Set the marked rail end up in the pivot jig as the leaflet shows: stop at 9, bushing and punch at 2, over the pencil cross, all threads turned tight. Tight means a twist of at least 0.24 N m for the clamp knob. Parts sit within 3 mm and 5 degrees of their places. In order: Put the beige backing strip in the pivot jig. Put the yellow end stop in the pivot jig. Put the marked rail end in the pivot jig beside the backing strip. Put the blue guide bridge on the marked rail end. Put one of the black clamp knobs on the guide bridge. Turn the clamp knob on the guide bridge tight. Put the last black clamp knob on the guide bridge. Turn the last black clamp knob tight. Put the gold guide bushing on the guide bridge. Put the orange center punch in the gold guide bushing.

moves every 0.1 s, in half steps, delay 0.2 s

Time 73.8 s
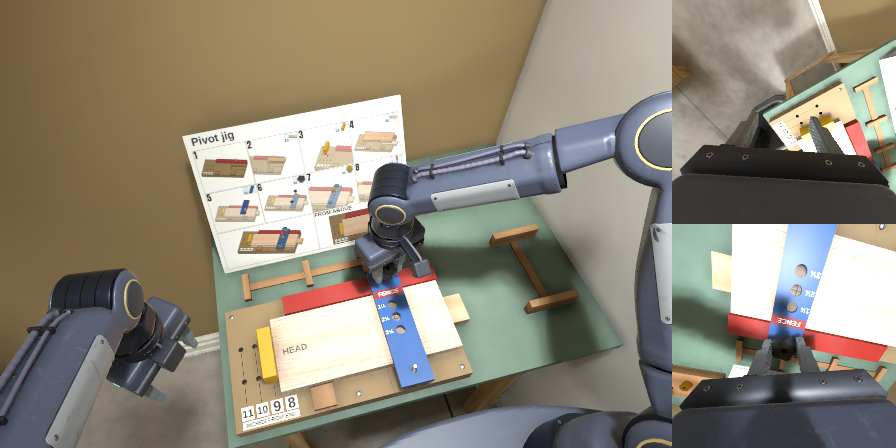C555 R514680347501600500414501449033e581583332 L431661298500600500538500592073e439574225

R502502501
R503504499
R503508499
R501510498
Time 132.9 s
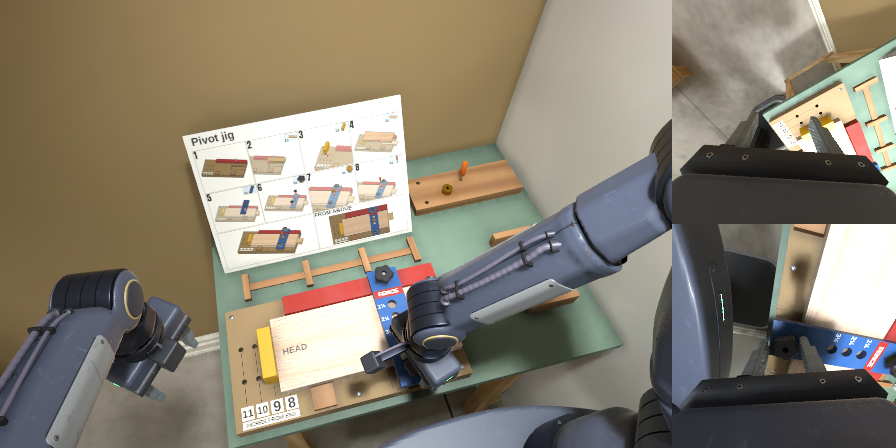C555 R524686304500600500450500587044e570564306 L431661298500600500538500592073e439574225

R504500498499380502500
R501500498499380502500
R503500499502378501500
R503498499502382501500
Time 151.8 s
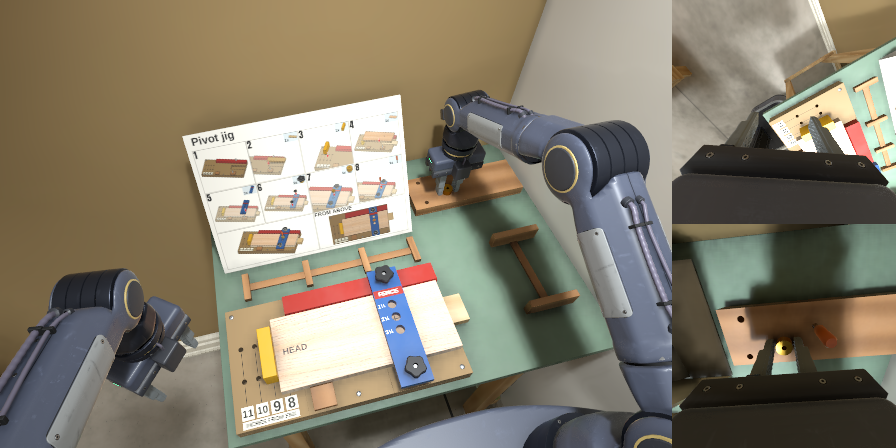C555 R553696409500600501597500524023e574602342 L431661298500600500538500592073e439574225

R503484499
R503456499
R499434490
R491424476
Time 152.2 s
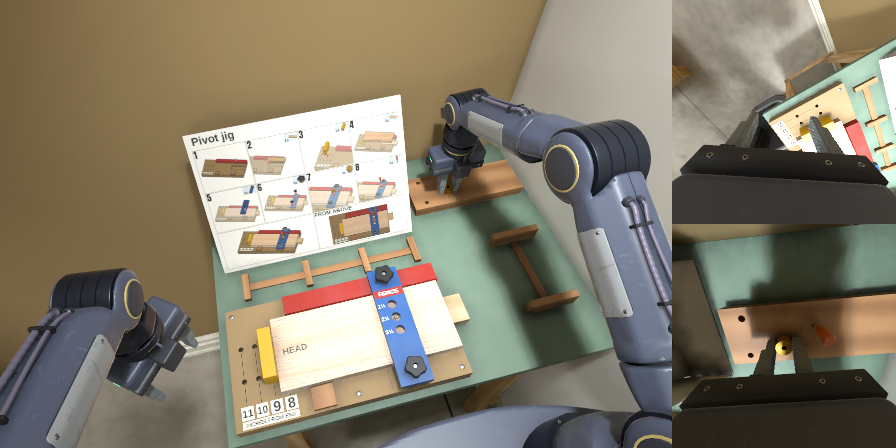C555 R553694409500600500597500524023e574602342 L431661298500600500538500592073e439574225

R482438452
R470462426
R462486409
R460494403
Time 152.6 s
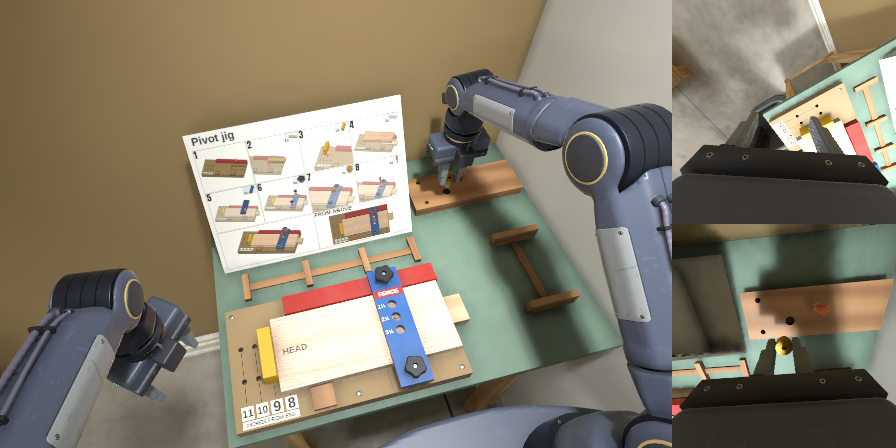C555 R550681402500600501597500524023e574591336 L431661298500600500538500592073e439574225

R458496400
R458496400e480456448
R458496400e477460449
R460496401
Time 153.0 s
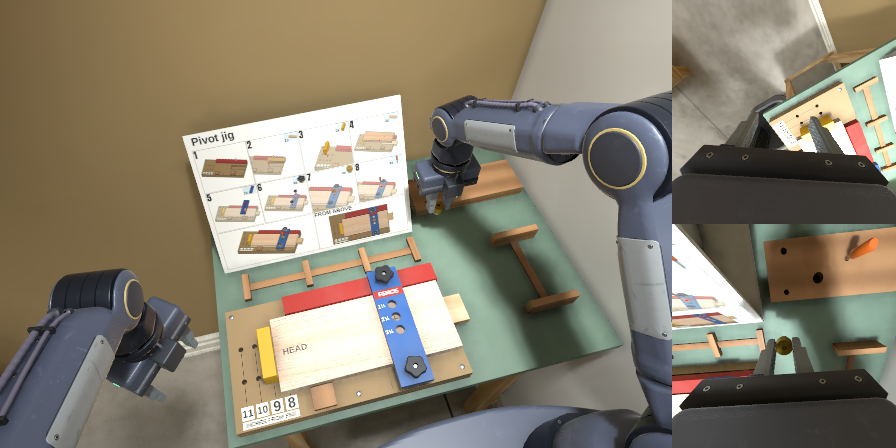C555 R542680385500600501597500524023e571578325 L431661298500600500538500592073e439574225

R460498403
R459498402
R458498400
R460496403
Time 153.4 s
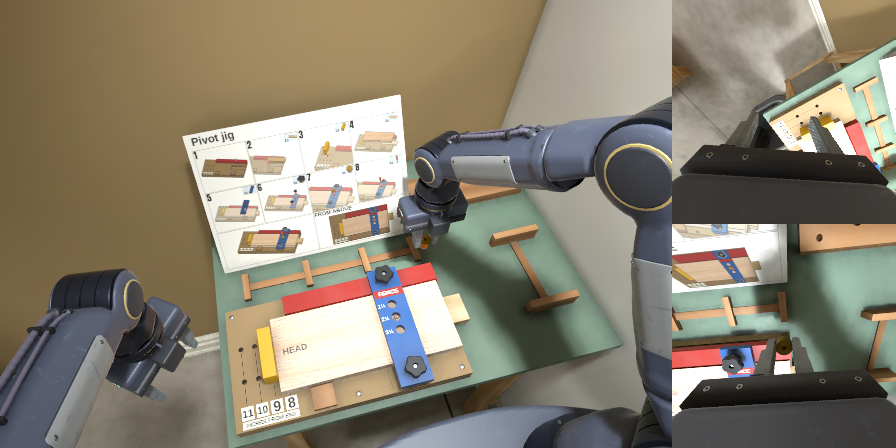C555 R533680364500600501597500524023e567570314 L431661298500600500538500592073e439574225

R459496402
R458496400
R466506414
R477520442
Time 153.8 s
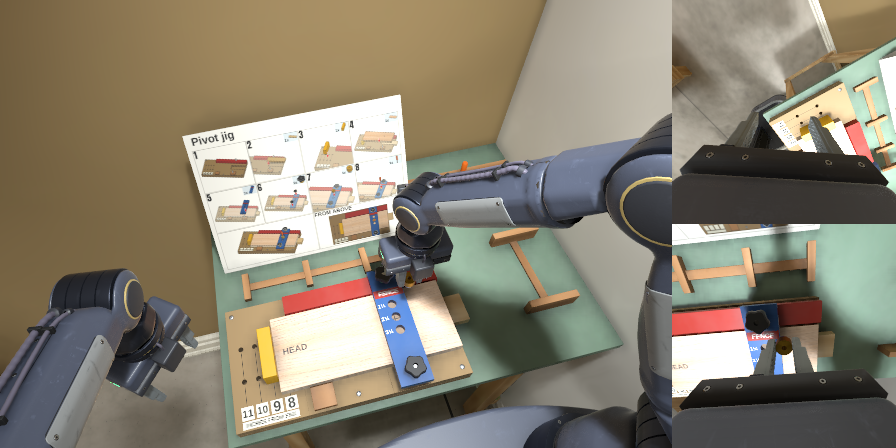C555 R522679340500600501597500524023e563565303 L431661298500600500538500592073e439574225

R489522468
R497512486
hold
hold
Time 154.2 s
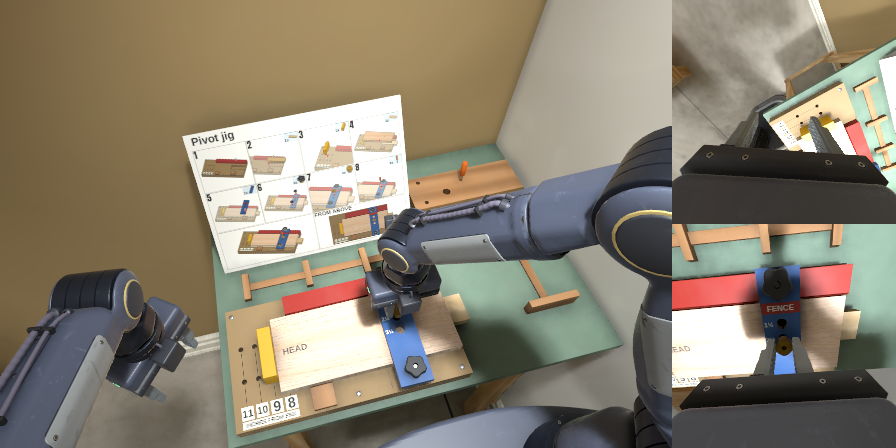C555 R518683329500600500597500524023e558565298 L431661298500600500538500592073e439574225

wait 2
R502500501
R502504501499500502500
R503508499
R503510499
R502510497
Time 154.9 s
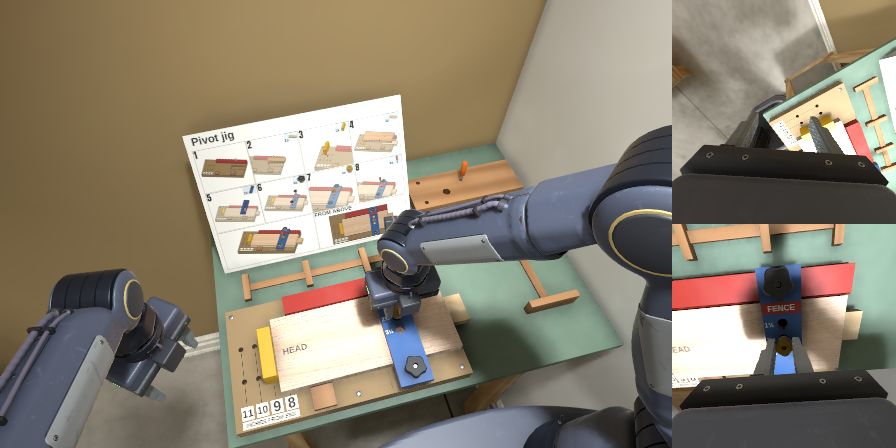C555 R517683329500600500597500524023e558565298 L431661298500600500538500592073e439574225

R501510498
R501498498
hold
R503498499
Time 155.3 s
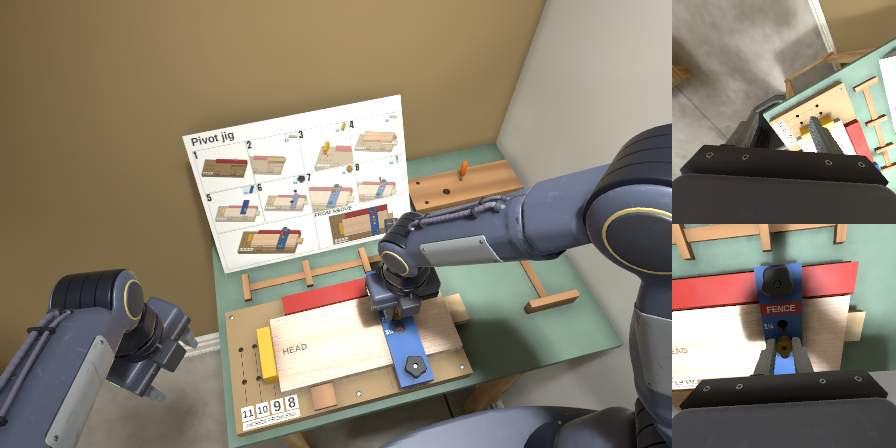C555 R517685329500600500597500524023e557566299 L431661298500600500538500592073e439574225

hold
hold
hold
hold
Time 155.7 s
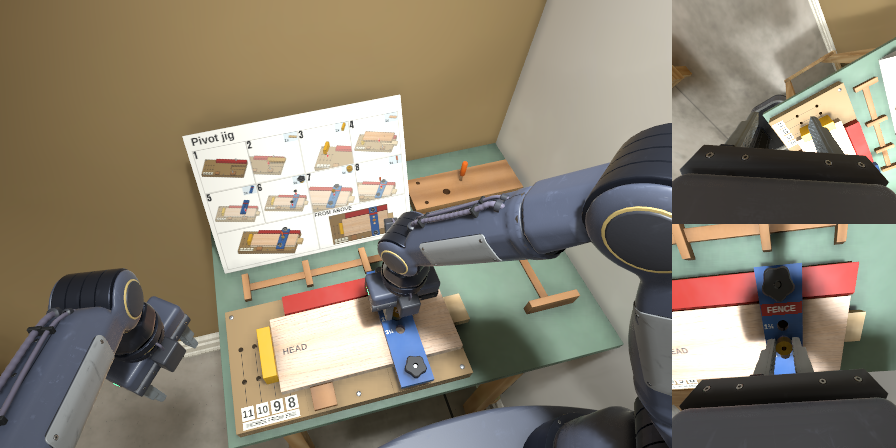C555 R517685329500600500597501524023e557566299 L431661298500600500538500592073e439574225

R503500499
R503502499
R501504498
R501504498
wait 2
R502504497
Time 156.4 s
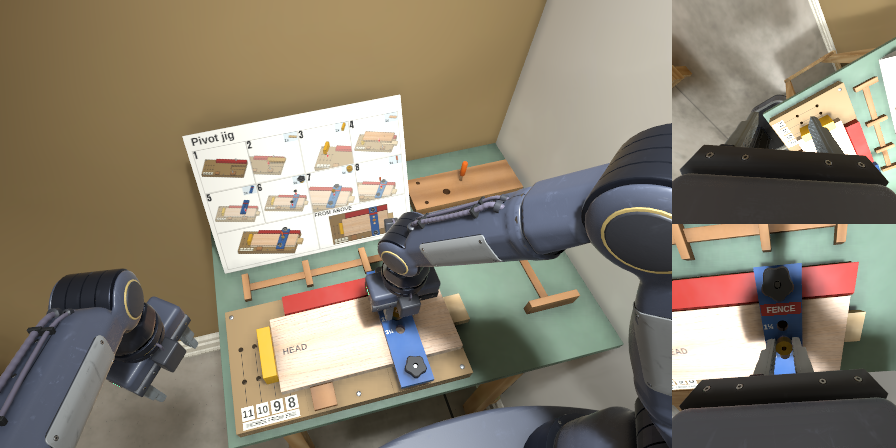C555 R517685329500600500597500524023e557566299 L431661298500600500538500592073e439574225

hold
R501502498
hold
R500502500
R503504499
R505504499
R507502500
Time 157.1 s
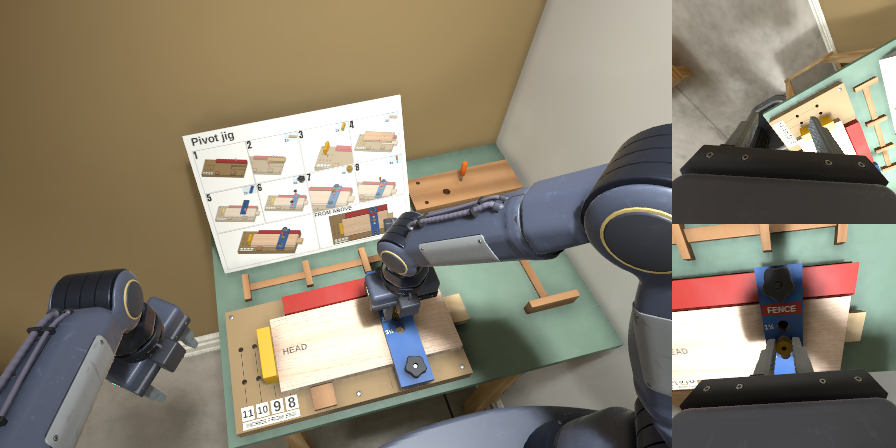C555 R517685329500600500597500524023e557566299 L431661298500600500538500592073e439574225

R508502498
R508504495
hold
R506502494
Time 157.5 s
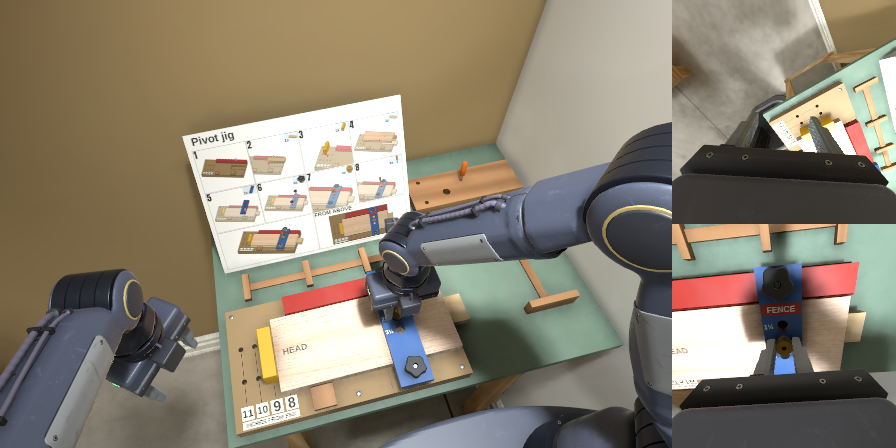C555 R517685329499600500597501524023e558566299 L431661298500600500538500592073e439574225

R503502495
R503504495
R502504497
R499502497
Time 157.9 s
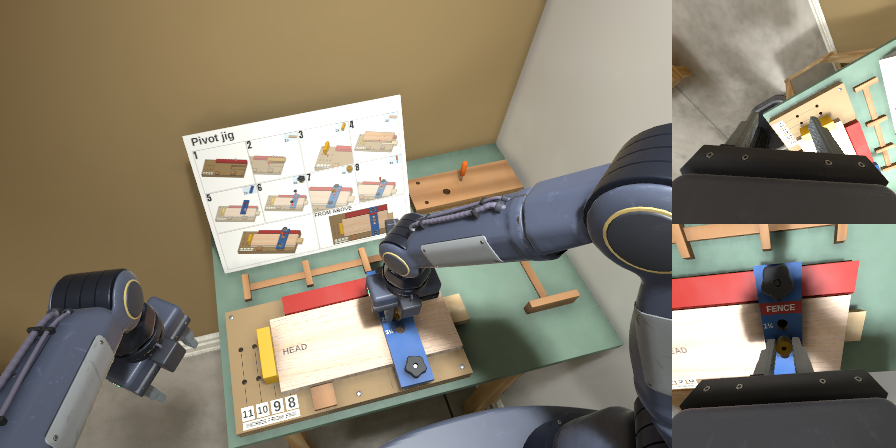C555 R518685329499600500597501524023e557565299 L431661298500600500538500592073e439574225

R501502498
R503504499
hold
R503502499
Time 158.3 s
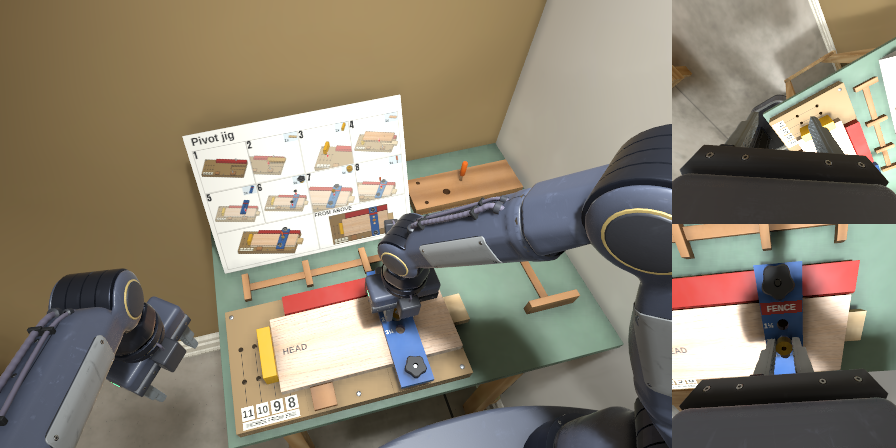C555 R517685329500600500597500524023e557566299 L431661298500600500538500592073e439574225

hold
R502502501
R501504503
R500504504
R499502506
hold
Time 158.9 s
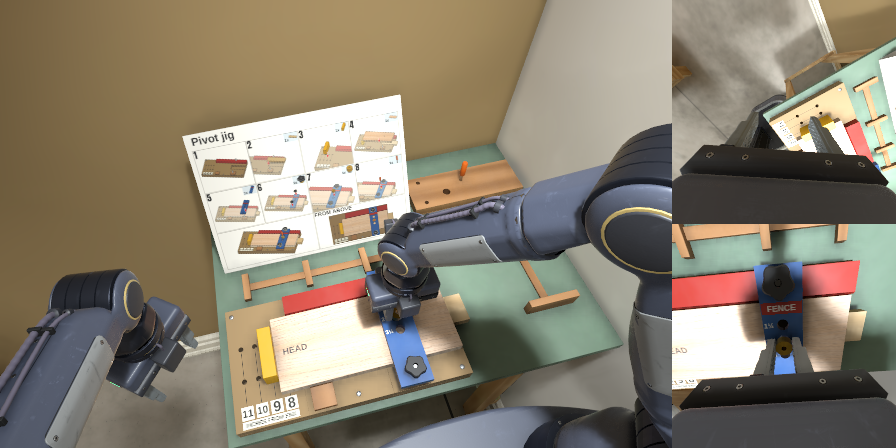C555 R517685329500600500597500524023e557566299 L431661298500600500538500592073e439574225

R502504504
R503504502
R506502501
hold
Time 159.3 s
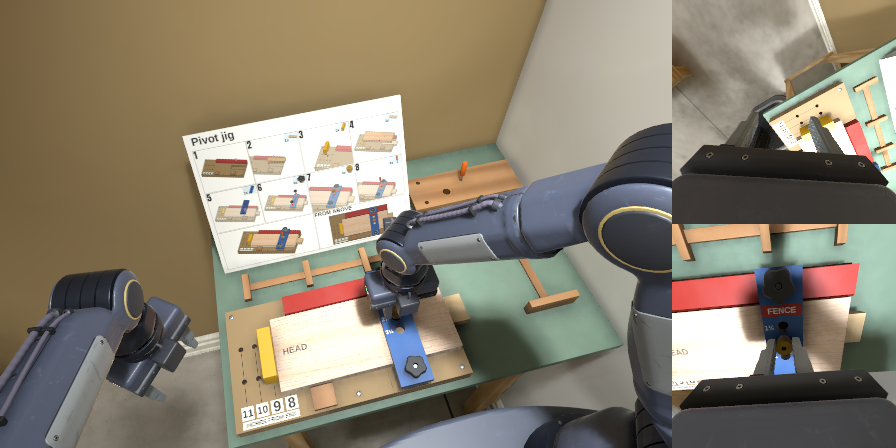C555 R517685330500600499597500524023e557566300 L431661298500600500538500592073e439574225

R508502498
R509504496
hold
R511504493
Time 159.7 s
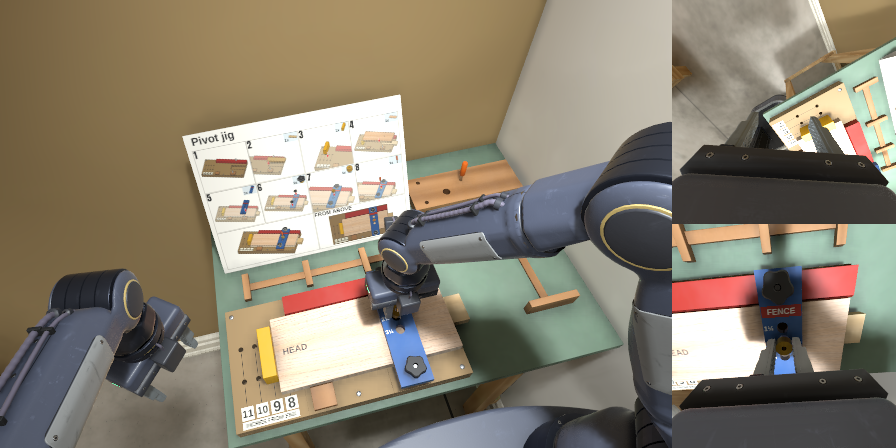C555 R517685330499600500597501524023e557566300 L431661298500600500538500592073e439574225

R512504491
R512502491
hold
R508504498
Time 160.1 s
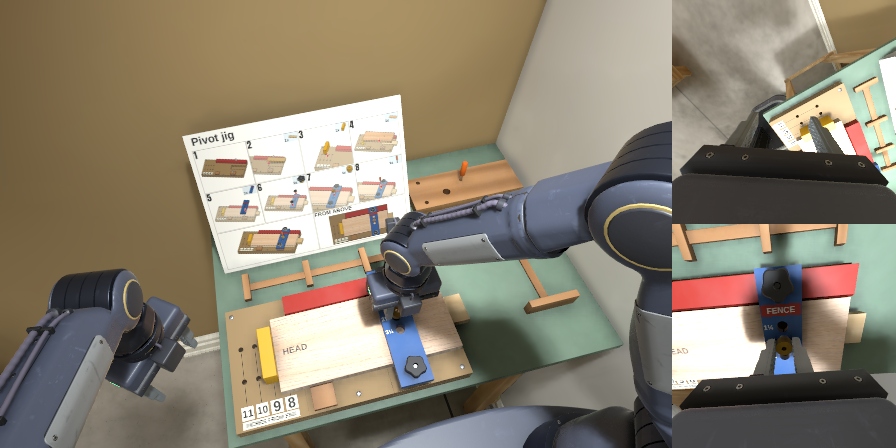C555 R518685329498600500597502524023e558565299 L431661298500600500538500592073e439574225

R505504499
R505506499499498497500
hold
R505504499
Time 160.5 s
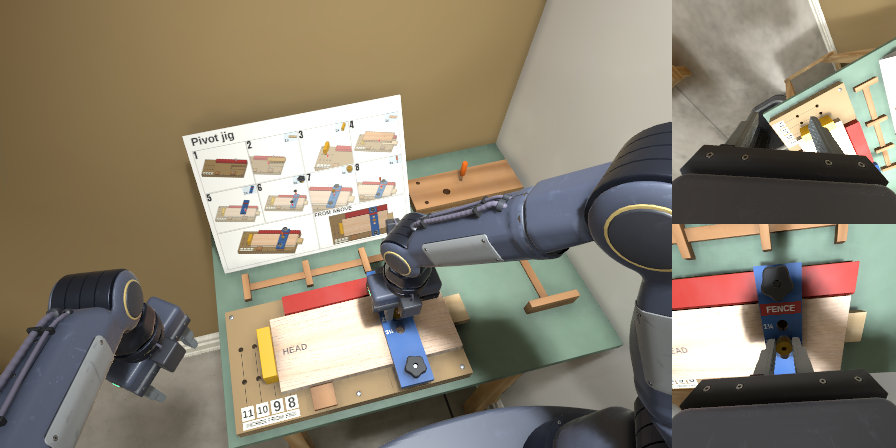C555 R518685329498600500597502524023e558565299 L431661298500600500538500592073e439574225

R504504498
hold
hold
hold
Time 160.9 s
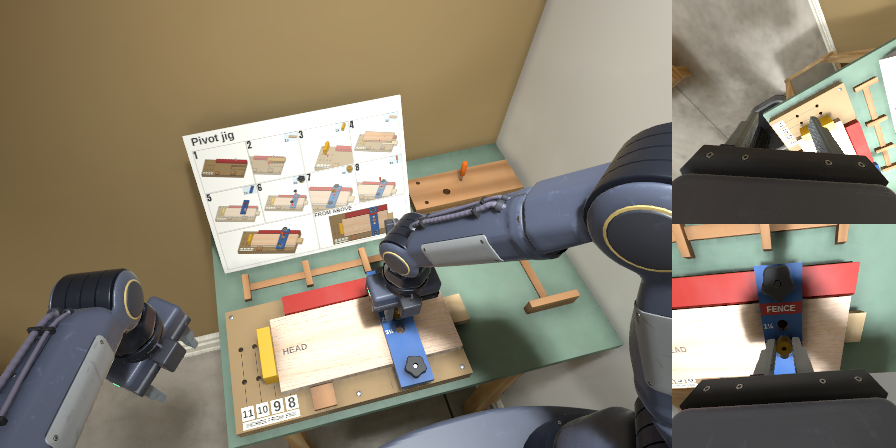C555 R518685329499600500597501525023e558566299 L431661298500600500538500592073e439574225

R507502497
R505502496
R506504494
hold
R503502495
hold
R499504497
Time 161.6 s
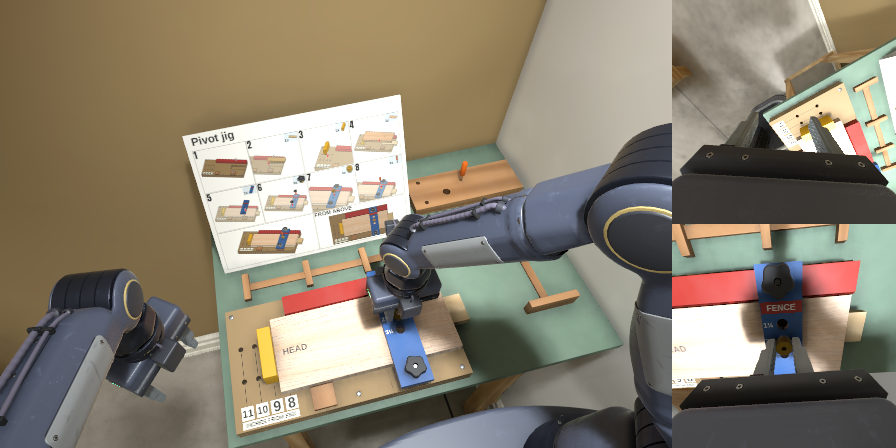C555 R518685329499600500597501525023e558565299 L431661298500600500538500592073e439574225

hold
hold
R500500500
R500502500
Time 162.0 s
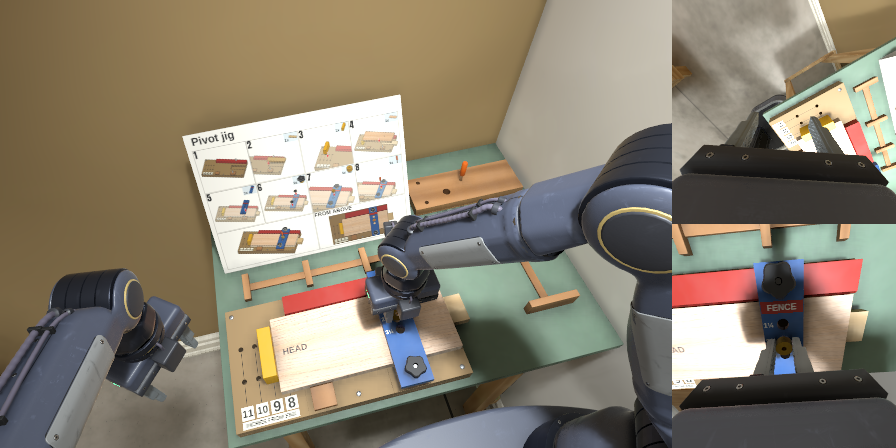C555 R517686328500600500597500525023e557566299 L431661298500600500538500592073e439574225

R501504498
R501504498
R501504498
R503504499501500498500
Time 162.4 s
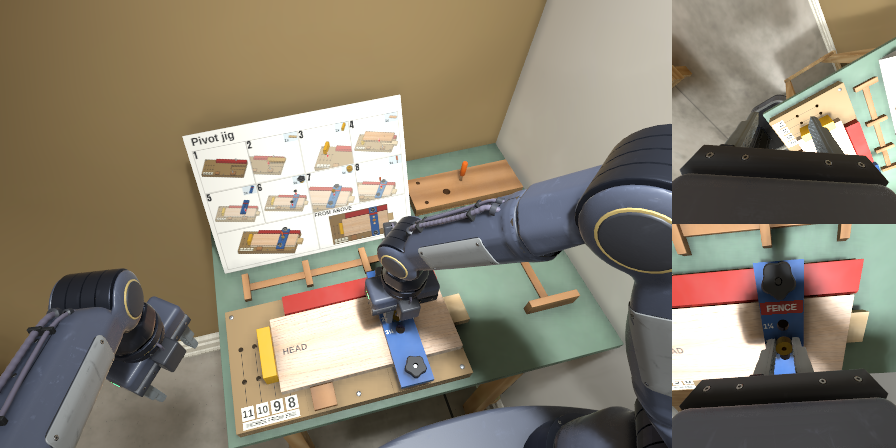C555 R517687328500600500597500525023e556566299 L431661298500600500538500592073e439574225

R503504499
hold
hold
hold
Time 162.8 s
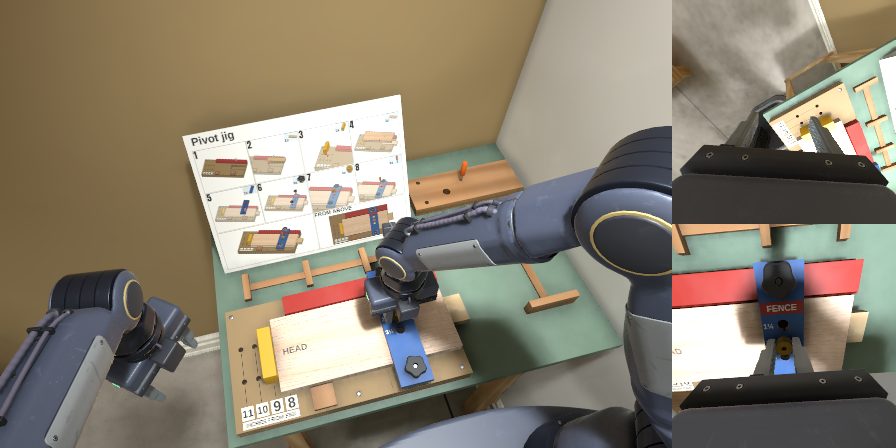C555 R517687328501600500597499525023e555566299 L431661298500600500538500592073e439574225

R504502498
R503498499
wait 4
R503498499500500500513
hold
hold
hold
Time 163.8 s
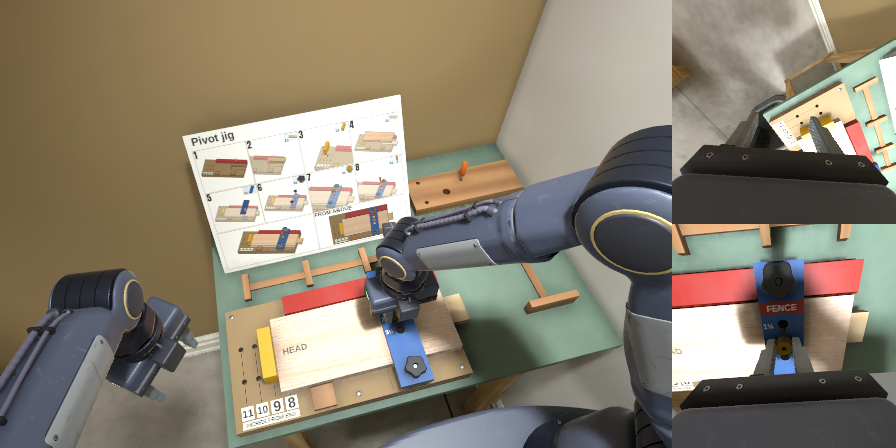C555 R517687328501600500597499525023e556566299 L431661298500600500538500592073e439574225

R503494499
R505470503
R509446512
R524450541
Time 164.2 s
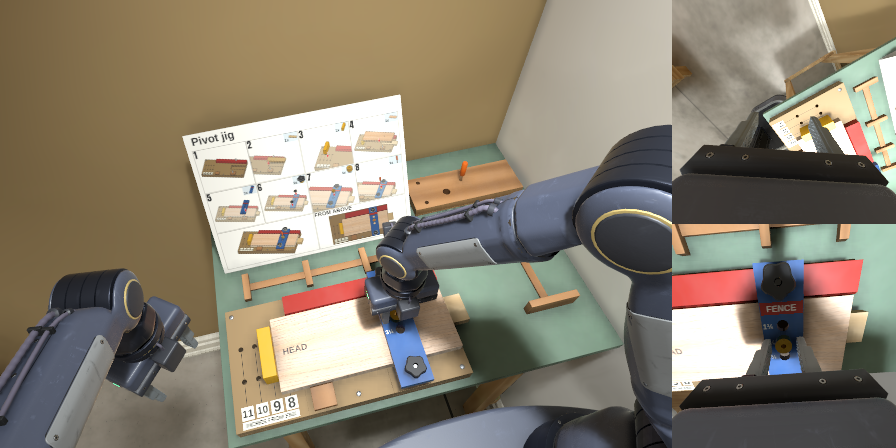C555 R518686329501600500597499525036e556566299 L431661298500600500538500592073e439574225

R537470570
R546486589
R551494597
R551498597
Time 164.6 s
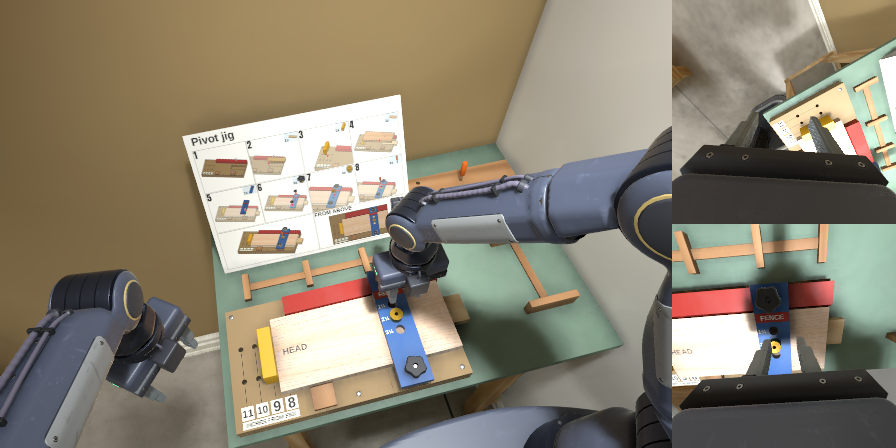C555 R522677337501600500597500525036e563564300 L431661298500600500538500592073e439574225

R551500597
R551500597
R551498597502502501500
R551498597
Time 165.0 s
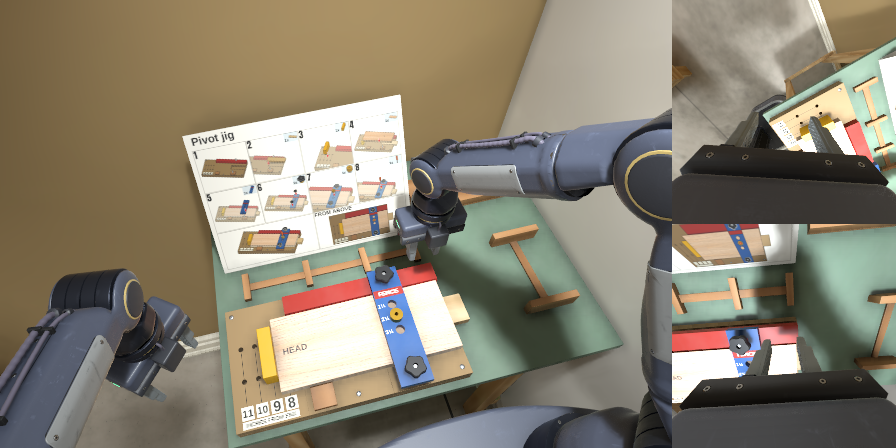C555 R532677358501600499597500525036e568567311 L431661298500600500538500592073e439574225

R553500598
R550500596
R551498597
R551498597
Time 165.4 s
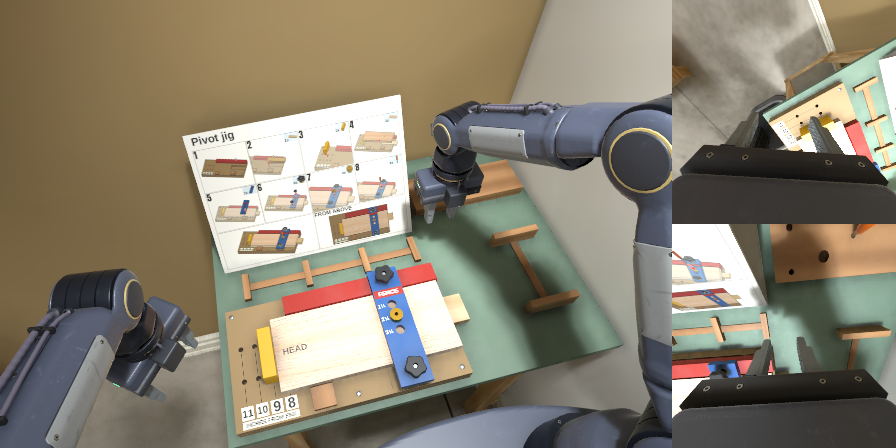C555 R543677379500600500597500524036e573574321 L431661298500600500538500592073e439574225

R552500599
R551500597
R549500593
R541506579
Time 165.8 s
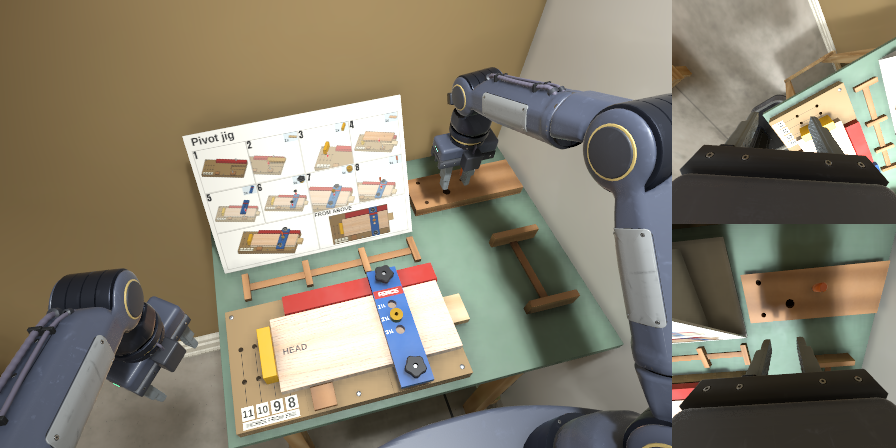C555 R552677397500600500597500524036e576585333 L431661298500600500538500592073e439574225

R530514555
R516510528
hold
hold
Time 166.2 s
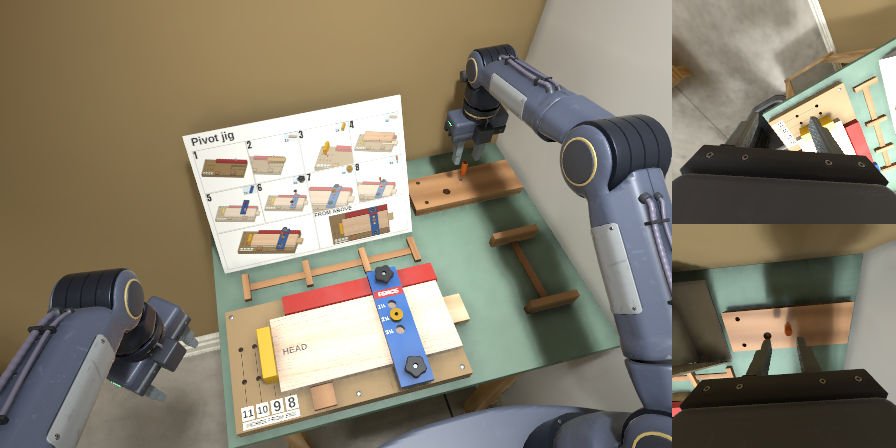C555 R562678417500600499597500524036e578601343 L431661298500600500538500592073e439574225

hold
hold
hold
R504502498
R504506498497500501500
